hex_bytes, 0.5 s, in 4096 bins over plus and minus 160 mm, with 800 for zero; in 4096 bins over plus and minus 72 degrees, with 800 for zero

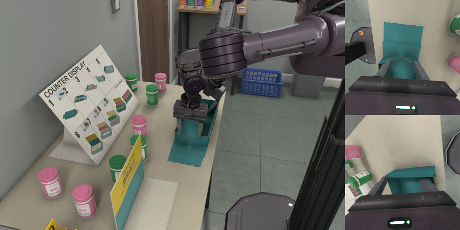R 116 665 1066, -41 89 20, 80 46 -39, 90. L 59 652 837, -1 100 1, -96 -1 26, 61. Base. Camera 712, 0 57 82, 100 0 0

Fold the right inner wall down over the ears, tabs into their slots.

7727A57377517CD79E4EB8017F97F8800800800706800800800
